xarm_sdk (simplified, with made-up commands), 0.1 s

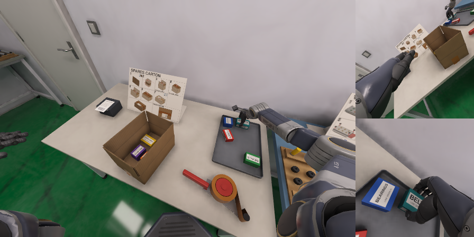R 647 -451 796, 0 0 -100, 92 -39 0, 55, tips 15 14 124, 21 82 125, 4 87 125, -13 82 122, -28 83 109. L 279 501 1062, 21 -15 -97, -79 55 -26, 30, tips 56 -104 74, 27 -144 97, 4 -153 102, -18 -145 97, -40 -123 85. Base. Head -3 47. Camera 112 -4 1425, 68 -4 -73, -5 -100 0
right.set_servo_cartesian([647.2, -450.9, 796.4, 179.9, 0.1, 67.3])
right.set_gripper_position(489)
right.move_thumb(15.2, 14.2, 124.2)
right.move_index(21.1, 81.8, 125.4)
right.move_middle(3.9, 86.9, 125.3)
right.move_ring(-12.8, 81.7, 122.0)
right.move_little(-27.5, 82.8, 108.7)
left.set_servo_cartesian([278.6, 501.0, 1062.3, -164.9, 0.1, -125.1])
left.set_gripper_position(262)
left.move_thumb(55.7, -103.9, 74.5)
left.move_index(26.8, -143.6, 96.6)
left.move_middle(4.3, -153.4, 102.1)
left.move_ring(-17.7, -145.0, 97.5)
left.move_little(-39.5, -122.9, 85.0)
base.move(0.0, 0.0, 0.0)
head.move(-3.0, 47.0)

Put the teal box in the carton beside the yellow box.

right.set_servo_cartesian([647.1, -449.7, 807.8, 180.1, 0.1, 67.2])
right.set_gripper_position(312)
right.move_thumb(17.2, 41.2, 119.2)
right.move_index(20.1, 66.8, 123.4)
right.move_middle(3.9, 77.8, 124.5)
right.move_ring(-11.8, 75.7, 121.0)
right.move_little(-27.6, 82.8, 108.7)
left.set_servo_cartesian([278.6, 501.0, 1062.3, -164.9, 0.0, -125.1])
left.move_thumb(55.2, -103.5, 74.8)
left.move_index(26.9, -143.0, 97.4)
left.move_middle(4.4, -153.4, 102.2)
left.move_little(-39.5, -123.0, 84.8)
base.move(-0.1, 0.1, 0.0)
